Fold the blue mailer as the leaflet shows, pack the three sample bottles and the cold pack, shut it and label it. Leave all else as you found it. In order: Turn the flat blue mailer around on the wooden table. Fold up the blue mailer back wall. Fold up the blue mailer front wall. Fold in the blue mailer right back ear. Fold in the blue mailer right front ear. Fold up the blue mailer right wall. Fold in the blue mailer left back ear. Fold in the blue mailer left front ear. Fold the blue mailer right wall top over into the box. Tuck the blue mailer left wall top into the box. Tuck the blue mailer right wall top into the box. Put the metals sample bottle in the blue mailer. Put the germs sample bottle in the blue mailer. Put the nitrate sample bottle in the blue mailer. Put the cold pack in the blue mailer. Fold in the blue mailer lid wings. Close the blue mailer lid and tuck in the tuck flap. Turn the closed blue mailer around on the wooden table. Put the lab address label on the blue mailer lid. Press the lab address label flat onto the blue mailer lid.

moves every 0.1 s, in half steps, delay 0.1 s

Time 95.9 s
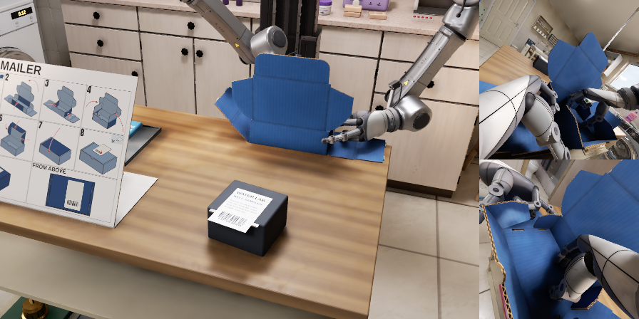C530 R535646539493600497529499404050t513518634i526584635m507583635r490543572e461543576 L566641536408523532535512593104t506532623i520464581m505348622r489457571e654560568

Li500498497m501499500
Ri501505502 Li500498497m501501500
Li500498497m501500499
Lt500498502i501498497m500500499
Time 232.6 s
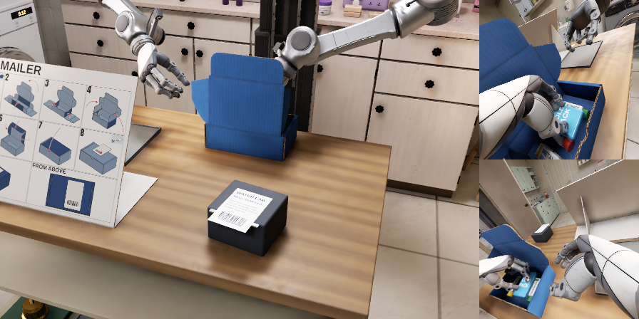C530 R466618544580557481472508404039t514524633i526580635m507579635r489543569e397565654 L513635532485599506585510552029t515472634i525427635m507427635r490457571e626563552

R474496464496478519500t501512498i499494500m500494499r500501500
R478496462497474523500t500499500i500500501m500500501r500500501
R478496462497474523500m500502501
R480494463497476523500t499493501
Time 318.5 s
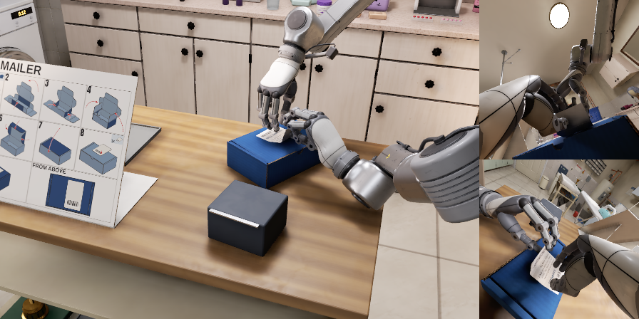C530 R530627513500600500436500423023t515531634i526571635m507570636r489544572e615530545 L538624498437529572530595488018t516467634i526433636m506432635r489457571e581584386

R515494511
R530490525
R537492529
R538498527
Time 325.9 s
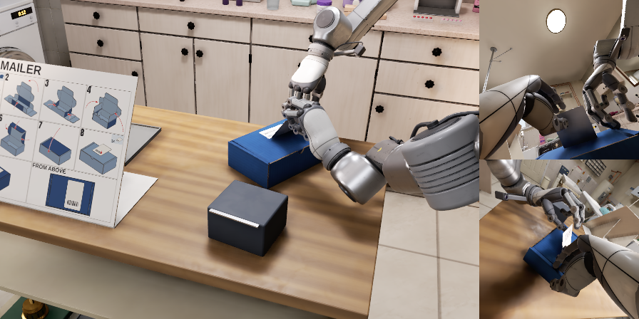C530 R550630527500600499436499423023t515531634i525569635m507570635r489544572e631529559 L536617501448529581528595484019t516468635i526433636m506432635r489457571e575577384

Ri500502501 L494476509t500498500
Ri500503501m500501501 L494476509t500499500
L494476509
L494478509
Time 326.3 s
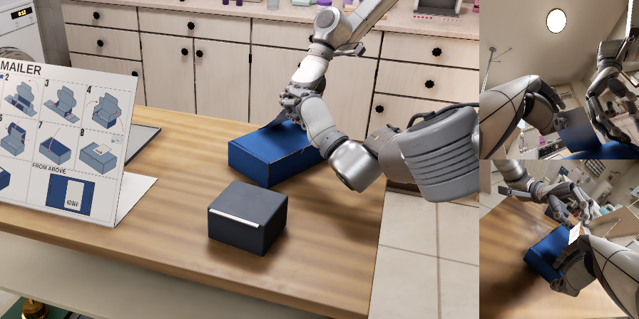C530 R550630527500600499436499423023t515531634i525569635m507570635r489544572e632529559 L535612503448529581528595484018t516467635i526433636m506432635r489457571e573575385

L491478508
Ri501504502m500502501 L493478507t500499499
L497486505
hold
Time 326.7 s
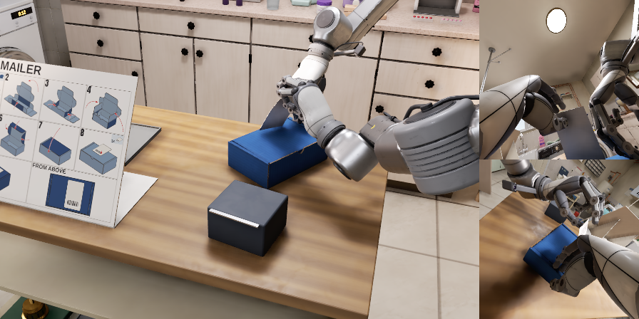C530 R550630527500600499436499423023t515531634i525569636m507571636r489544572e632529559 L533607505448529581528595484017t516466634i526433636m506432635r489457571e572572385

Ri501505501
Rm500499500 Lt500501500
hold
Ri501505501m500499499 Lt500501501
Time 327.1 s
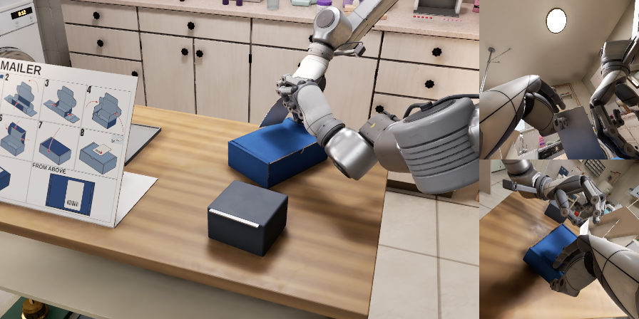C530 R550630527500600499436499423024t515531634i526570635m507571636r489544572e632529559 L533607505448529581528595484018t516466634i526433636m506432635r489457571e572572385

hold
Ri501506501
hold
hold
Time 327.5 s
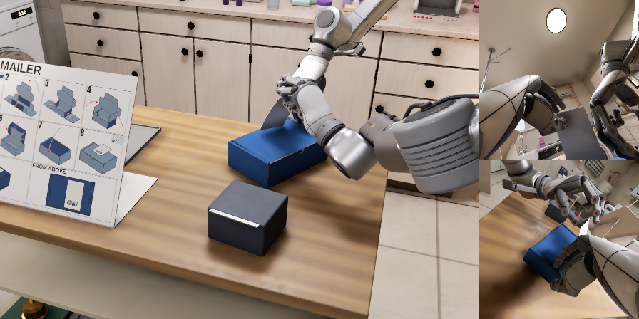C530 R550630527500600499436499423024t515531634i526570635m507571635r489544572e632529559 L533607505448529581528595484018t516467635i526433636m506432635r489457571e572572385

R503490505
R502470512
R493458516i500499500 L499500506
R487458517i499496499 L497500515e503496524
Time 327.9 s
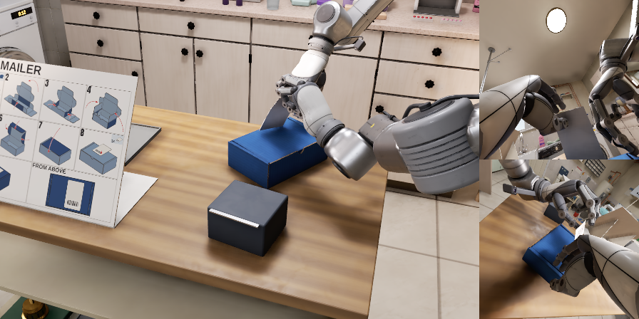C530 R549625530500600500436500423026t515531634i526575636m507571635r489544572e632525560 L533607506448529581528595484018t516467635i526433636m506432635r489457571e572573386

R484462520 L496500519
R482466520e486478493 L497502517
R490480510i500499500 L501508506t500499499
R498492500 L505514495
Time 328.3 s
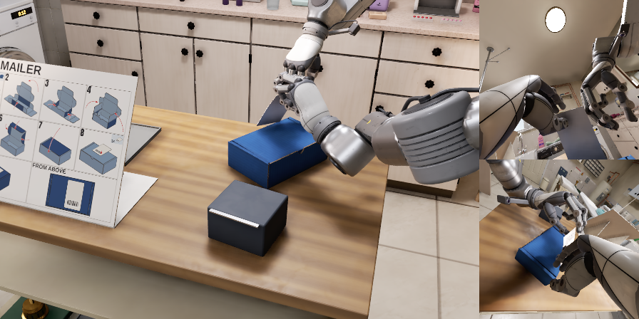C530 R546618534500600500437500423024t515531634i525571635m507571635r489544572e631520559 L532608509448529581528595484018t516466634i526433636m506432635r489457571e573572390

L508516488
R502500500 L509514486
L511514483
L511512483
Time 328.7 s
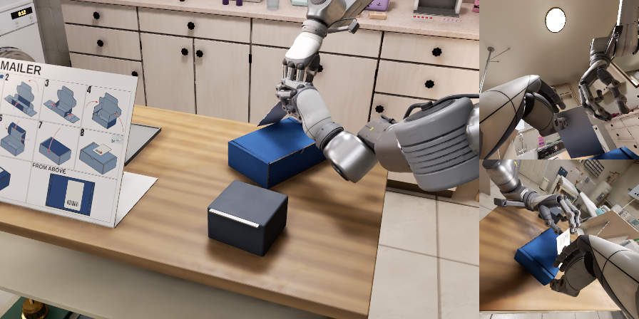C530 R546618534500600500436500423024t515531634i526571635m507571635r489544572e631520559 L534611507448529581528595484017t516466634i526433636m506432635r489457571e574574388

L509514484t500501501
L509516486
L509516486
L507516486
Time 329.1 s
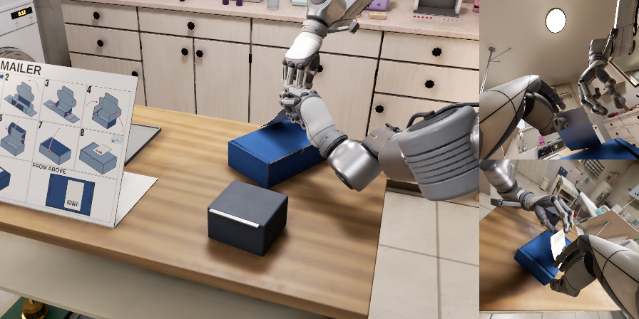C530 R546618534500600500436500423024t515531634i526571635m507571635r489544572e631520559 L536615504448529581528595484018t516467635i526433636m506432635r489457571e575577386

L508516488
L508518488
L508520490e505506503
L506520491
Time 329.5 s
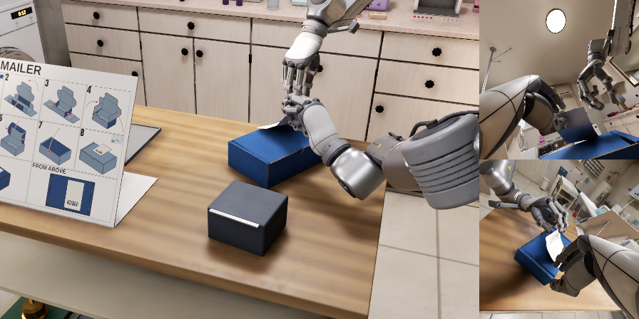C530 R546618534500600500436500423024t515531634i526571635m507571635r489544572e631520559 L537618502448529581528595484018t516467635i526433636m506432635r489457571e576578385

L504518491
L506520491
L507518493
L505518493
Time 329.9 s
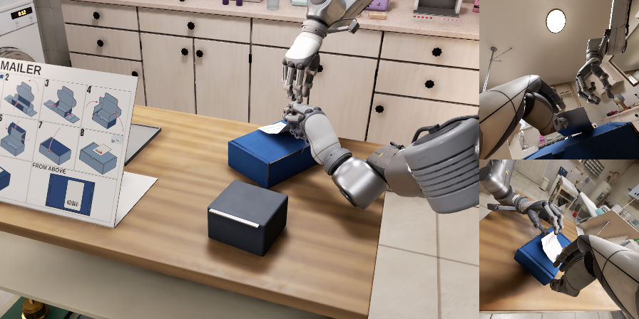C530 R546618534500600500436500423024t515531634i526571635m507571635r489544572e631520559 L538622500448529581528595484018t516467635i526433636m506432635r489457571e577581385

L503512495t500500499
hold
hold
hold
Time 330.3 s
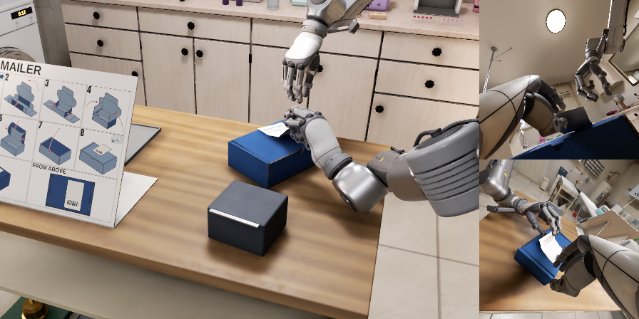C530 R546618534500600500436500423024t515531634i526571635m507571635r489544572e631520559 L538624500448529581528595484018t516467634i526433636m506432635r489457571e578581385

R486504480498500502500
R470506461496500503500
R464506454496500503500 Lt500499501
R464506454496500503500
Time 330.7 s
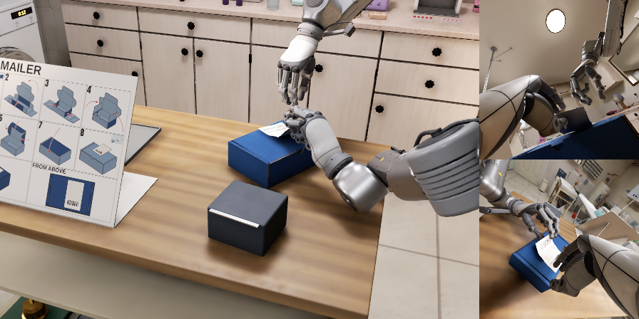C530 R540619528499600498436497423024t515531634i526571635m507571635r489544572e627523556 L538624500448529581528595484018t516467634i526433636m506432635r489457571e578581385

R468508456496500503500
R469512457
R469516457498500502500
R471522457
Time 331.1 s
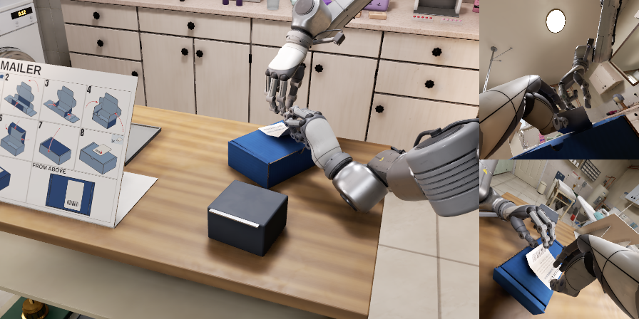C530 R533622518498600496437495423024t515531634i526571635m507571635r489544572e620528550 L538624500448529581528595484017t516466635i526433636m506432635r489457571e578581385

R481536469 L500502500t500501500
R492544481
R498536492 L500500502
R500524498
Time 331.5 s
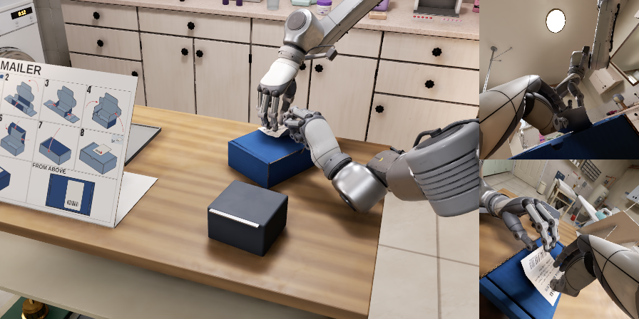C530 R530630514498600495437495423024t515531634i526571635m507571635r489544572e617535546 L538624500448529581528595484018t516467635i526433636m506432635r489457571e578581386

R502520498
R502524500 Lt500499499
R502532500
R502538500
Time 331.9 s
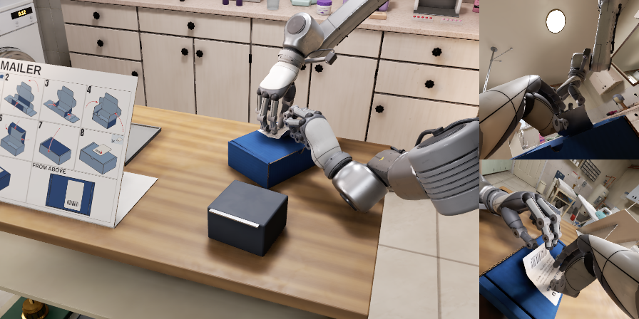C530 R529630514497600496436495423024t515530634i526570635m507571635r489544572e616536545 L538624500448529581527595484021t515470635i526433636m506432635r489457571e578581386

R504540499500500502500 Lt501496499
Lt501494499
Rt500504500i500498500m500498500r500500498
Rt501509498i499496499m500496499r500500497 Lt501493499
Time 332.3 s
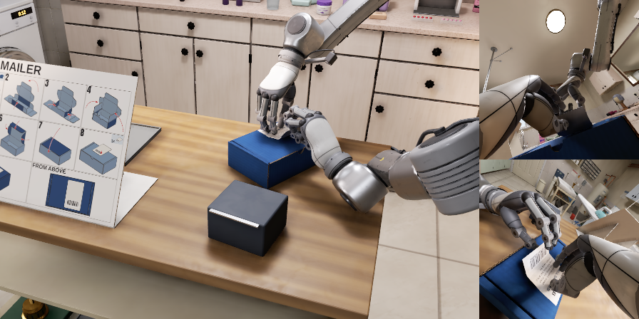C530 R529630514497600496436495423024t515530634i526570635m507570635r489544571e616536544 L538624500448529581527595484021t515469635i526433636m506432635r489457571e579582386

Rt501509498r500500497
Rt501509498r500500497 L498502498495500495500t501493498
Rt500508499r500500497 L500502498490500490500
Rt500508499i500497500r500500497 L500502498487500488500t501494498
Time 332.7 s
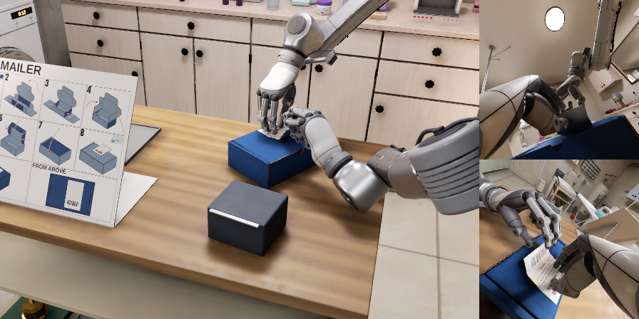C530 R529630514497600496436495424019t516533633i525568634m507567634r489544567e616536545 L538624500449533579531593480018t516466634i526433636m506432635r489457571e577580385

L500502498485500487500
Rt500506499r500501497 L498502498485500487500
Rt500504500 L500500498485500489500
Rt499501501i500502501r500501497 L499502496485500489500t501497500e478468490
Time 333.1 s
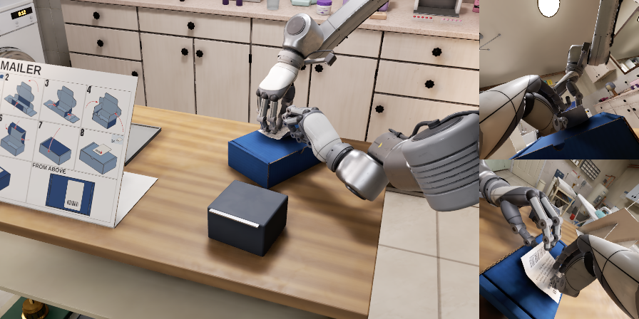C530 R529631514497600496436495423014t516536632i525565634m507567634r489545563e616537544 L538625500453546575539587471016t516465634i526433636m506432635r489457571e573576381

Rt499499501m500501500r500501498 L500500498487500486500
Rt499498501i500503501r500501500 L500502498485500487500t500498500
Rt499497502m500502501r500500502 L501502496485502489500
Ri501504501r500499503 L499502496485502489500t500499500
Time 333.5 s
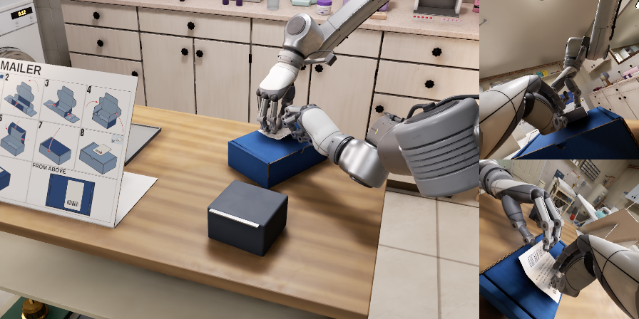C530 R529631514497600496436495423014t516536632i525565634m507568634r489545563e616537545 L539625499457558570546580462016t516465634i526433636m506432635r489457571e569570381

R505536497t499496502r500499504 L500502498487500488500
Rm500501500 L500500498492500491500t500500499
Rr500500503 L500502498t500502500
Rt499495502
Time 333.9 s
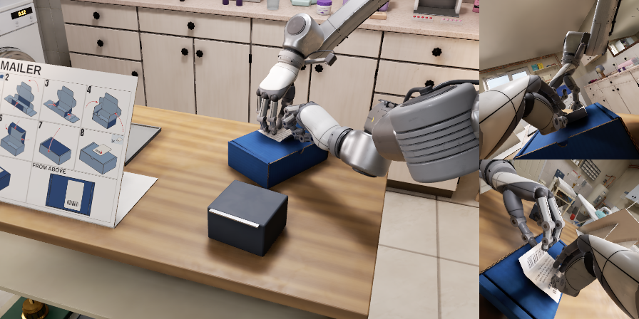C530 R529631514497600496436495423016t516537632i526569635m507569635r489544567e616537544 L539625498461564566551575457016t516464634i526433636m506432635r489457571e567566380

Rt499496501 Lt500502501
Rt499497501
Rt499499501i500499500m500499500r500500499
Rt499503501i499498500m500498500r500500497 L496504503
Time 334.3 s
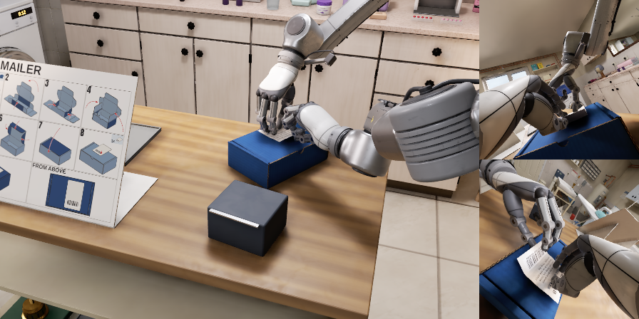C530 R529631514497600496436495423016t516536632i526568635m507569634r489544568e616537544 L539626498461564566551575457018t516466635i526433636m506432635r489457571e567565380

Rt500505500i499497499m500497499 L496506503
Rt500504500r500500497
Rt499501501i500499500m500499500r500501497
Rt499499502m500501501
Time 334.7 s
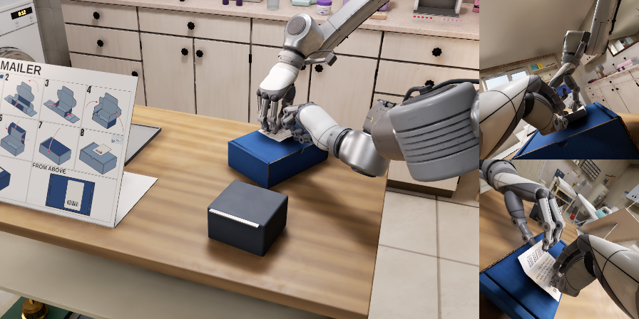C530 R529631515497600496436495423011t517539631i525566634m507566633r489545564e616537544 L539626499461564566551575457018t516466635i526433636m506432635r489457571e567566381

Rt499498502i500502501m500502501r500501498
Rt499496502m500503501r499500500 L499504496
Ri501503501r500499502 L506504491
Rt499495502m500503501r500499503 L509502486
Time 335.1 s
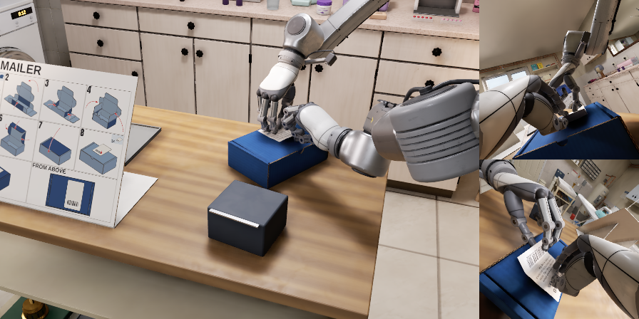C530 R529631514497600496436495423012t517538632i525566634m507567634r489545563e616537544 L540626498461564566551575457018t516466635i526433636m506432635r489457571e567566380

Rt499495502i501504501r500499503 L511502485
Rt499495502r500499503 L511500485
Rt499495502r500499503 L509498486
L509498486
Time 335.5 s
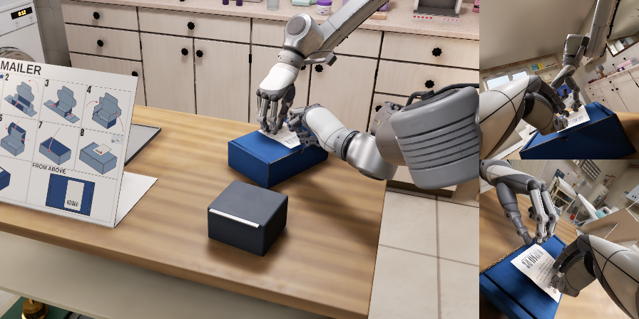C530 R529631514497600496436495423014t517537632i525567634m507568634r489544567e616537544 L543625495461564566551575457018t516466635i526433636m506432635r489457571e566566376

Rt499496502i500503501 L509496486
Rt499497502i500502501 L509490482
Rt499498502m500501501r500501499 L503482477
L501476473
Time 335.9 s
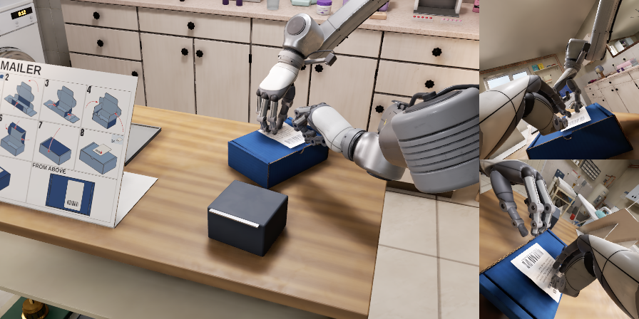C530 R529631514497600496436495423014t517537632i525567635m507568634r489544568e616537544 L545622490461564566551575457018t516466635i526433636m506432635r489457571e565564372

Rt499497502 L500472471
Rt499496502 L498472470
Ri500503501m500502501 L498472470
Rt499495502r500500501 L499478478e490472480
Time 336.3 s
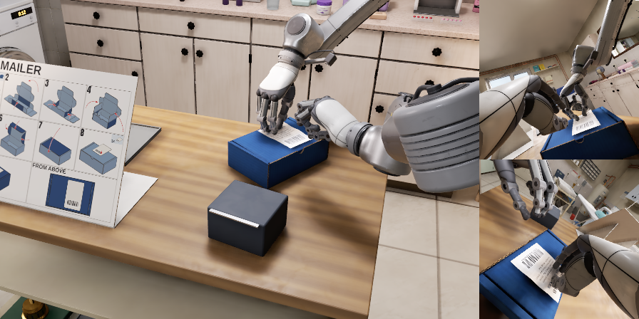C530 R529631514497600496436495423014t517537632i525567635m507568634r489544567e616537544 L545615484461564566551575457018t516466635i526433636m506432635r489457571e562558365

L498492490e493482493
Le498496498
Rt499495502r500499501
hold
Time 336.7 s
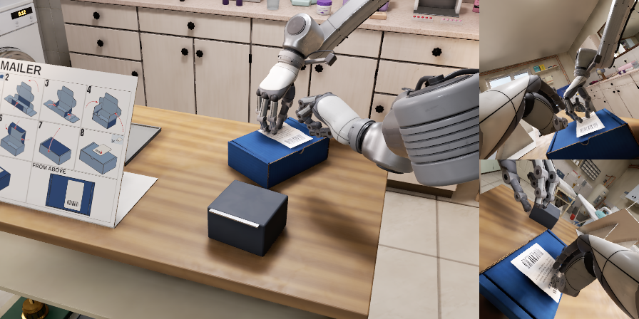C530 R529631514497600496436495423014t517537632i525567635m506568635r489544568e616537544 L545613482461564566551575457018t516466635i526433636m506432635r489457571e562556364

R505526497r500500501
R505506497r500500501
R511490492
R521480481
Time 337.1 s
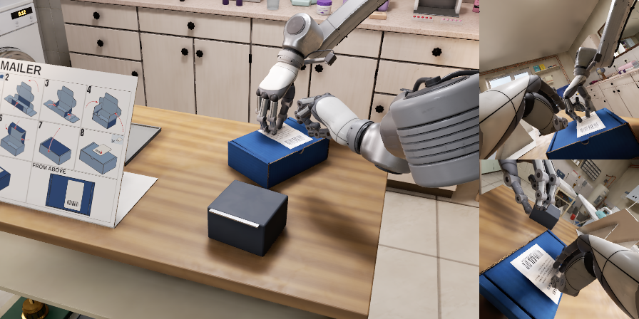C530 R529630513497600496436495423019t516534633i525569636m507570635r489544569e617535546 L544614483461564566551575457018t516466635i526433636m506432635r489457571e562556364

R531478473t499496501i500501500m500501500r500500502
R538490468t500498501
R537500464t500499500
R535504464
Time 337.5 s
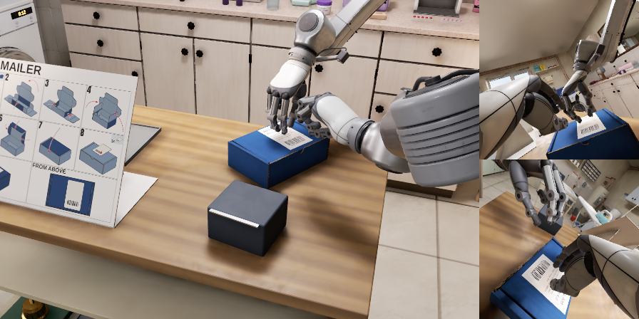C530 R537627507496600496436495423024t515531634i525570636m507570635r489544571e620530550 L544614483461564566551575457018t516466635i526433636m506432635r489457571e562556364

R531514471
R519532484
R509536492
R504522497
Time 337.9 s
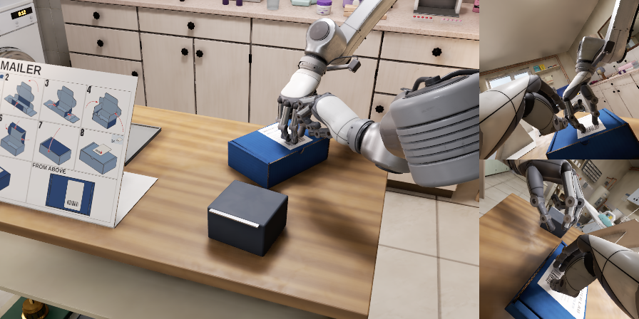C530 R541631503496600496436495423023t515531634i525570636m507570635r489544571e621532551 L545613483461564566551575457018t516466635i526433636m506432635r489457571e562556364

R502510500
R500488500t500499501
R496476509
R485480526
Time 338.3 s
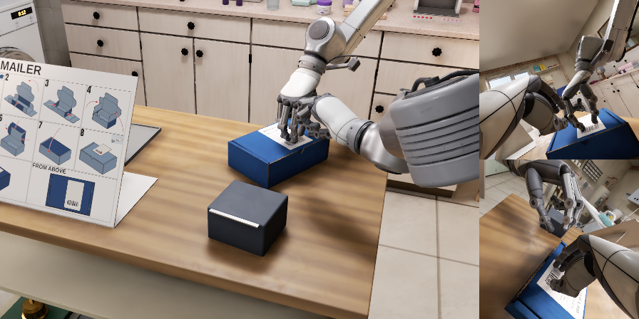C530 R540628504497600496436495423024t515530634i525570636m507570635r489544571e621529551 L544614483461564566551575457018t516466635i526433636m506432635r489457571e562556364

R478492539
R474500542
R472502543
R474502540
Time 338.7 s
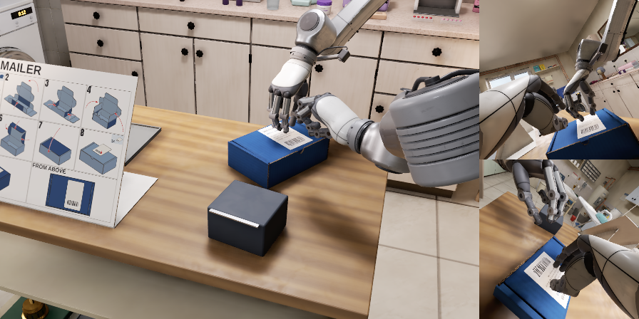C530 R534627513497600496436494423024t515530634i525570636m507570635r489544571e620531550 L544614483461564566551575457018t516466635i526433636m506432635r489457571e562556364

R478510533
R488528521
R494532509
R498518502
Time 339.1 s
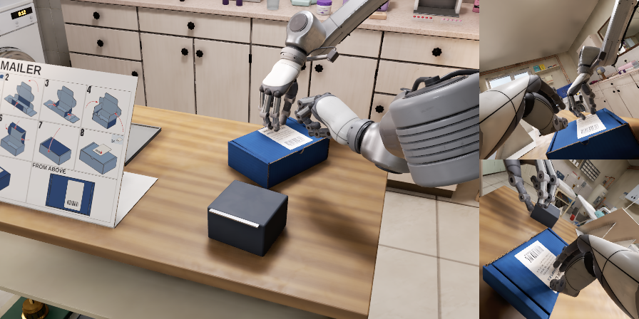C530 R531630518497600495436494423023t515531634i525570636m507570635r489544571e619536547 L545613483461564566551575457018t516466635i526433636m506432635r489457571e562556364

R505504503
R509472506
R523444512
R544436517
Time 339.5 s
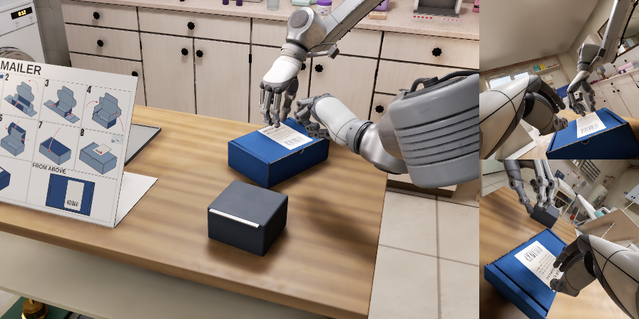C530 R533624520497600496436495423023t515531634i525570636m507570635r489544571e621530551 L544614483461564566551575457018t516466635i526433636m506432635r489457571e562556364

R560444522
R563452526
R551464520
R526482509
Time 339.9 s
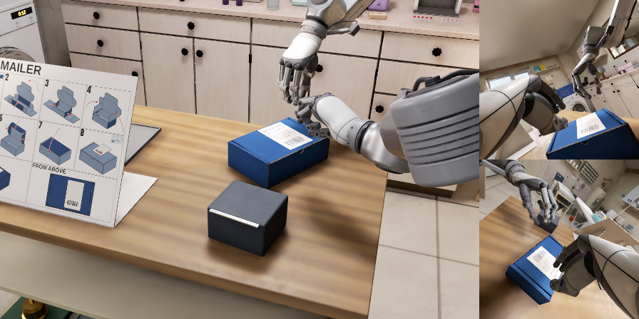C530 R545614525496600496436494423024t515531634i525570636m507570635r489544571e632519560 L544614483461564566551575457018t516466635i526433636m506432635r489457571e562556364

R508496500
hold
hold
R521474504t500498500i500503500m500503500 L511478485t500502500i500497500m500498500
